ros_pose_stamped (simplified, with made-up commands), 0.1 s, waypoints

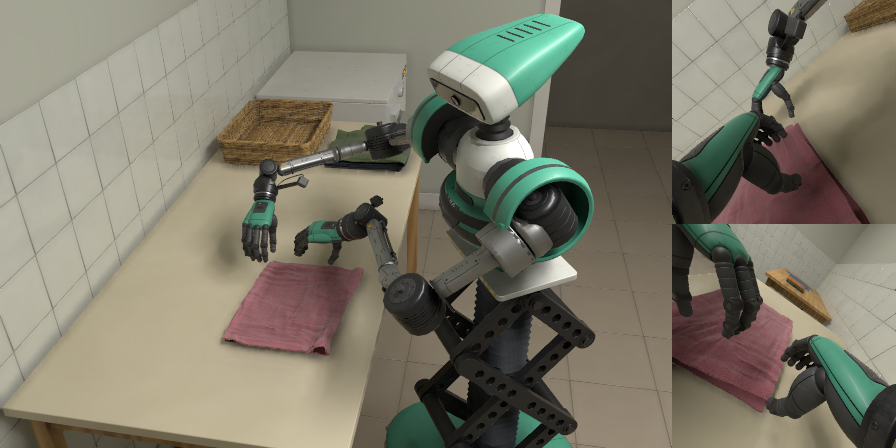R 483 -333 57, 3 27 -96, 47 85 25, 61, tips 15 9 124, 21 85 125, 4 84 125, -13 85 121, -28 87 109. L 367 -257 77, 19 -25 -95, -74 59 -31, 61, tips 15 -9 124, 21 -84 125, 4 -84 126, -13 -85 122, -28 -87 109. Base. Camera 676 1178 1046, -21 -83 -52, -96 27 -4
right_pose: {position: {x: 0.4835, y: -0.3329, z: 0.0567}, orientation: {x: -0.243, y: -0.960, z: -0.135, w: 0.016}}
right_gripper: {position: 0.0607}
right_thumb: {thumb_x: 0.0149, thumb_y: 0.0087, thumb_z: 0.1242}
right_index: {index_x: 0.0207, index_y: 0.0845, index_z: 0.1252}
right_middle: {middle_x: 0.0039, middle_y: 0.0843, middle_z: 0.1251}
right_ring: {ring_x: -0.0126, ring_y: 0.0847, ring_z: 0.1214}
right_little: {little_x: -0.0279, little_y: 0.0869, little_z: 0.1092}
left_pose: {position: {x: 0.3668, y: -0.2571, z: 0.0765}, orientation: {x: -0.422, y: 0.892, z: -0.157, w: 0.032}}
left_gripper: {position: 0.0608}
left_thumb: {thumb_x: 0.0150, thumb_y: -0.0085, thumb_z: 0.1244}
left_index: {index_x: 0.0206, index_y: -0.0842, index_z: 0.1251}
left_middle: {middle_x: 0.0044, middle_y: -0.0844, middle_z: 0.1255}
left_ring: {ring_x: -0.0128, ring_y: -0.0847, ring_z: 0.1219}
left_little: {little_x: -0.0281, little_y: -0.0874, little_z: 0.1092}
base: {forward: 0.0000, left: 0.0000, turn_left: 0.000}

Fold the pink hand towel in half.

right_pose: {position: {x: 0.4849, y: -0.3347, z: 0.0593}, orientation: {x: -0.244, y: -0.960, z: -0.136, w: 0.015}}
right_gripper: {position: 0.0610}
right_thumb: {thumb_x: 0.0143, thumb_y: 0.0087, thumb_z: 0.1242}
right_index: {index_x: 0.0206, index_y: 0.0847, index_z: 0.1252}
right_middle: {middle_x: 0.0039, middle_y: 0.0845, middle_z: 0.1251}
right_ring: {ring_x: -0.0126, ring_y: 0.0849, ring_z: 0.1215}
left_pose: {position: {x: 0.3678, y: -0.2532, z: 0.0810}, orientation: {x: -0.428, y: 0.889, z: -0.157, w: 0.034}}
left_gripper: {position: 0.0618}
left_thumb: {thumb_x: 0.0155, thumb_y: -0.0083, thumb_z: 0.1244}
left_index: {index_x: 0.0205, index_y: -0.0844, index_z: 0.1251}
left_middle: {middle_x: 0.0044, middle_y: -0.0846, middle_z: 0.1255}
left_ring: {ring_x: -0.0127, ring_y: -0.0849, ring_z: 0.1219}
left_little: {little_x: -0.0280, little_y: -0.0874, little_z: 0.1092}
